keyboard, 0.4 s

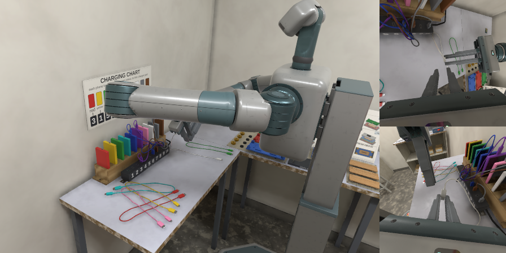R 29 596 1179, -40 60 -70, -71 28 65, 15. L 25 559 1121, 29 83 49, 41 -56 71, 26. Base. Camera 733, 2 41 91, 100 -6 0

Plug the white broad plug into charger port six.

R> a4 f3 s3 x14 L> a4 f5 w6
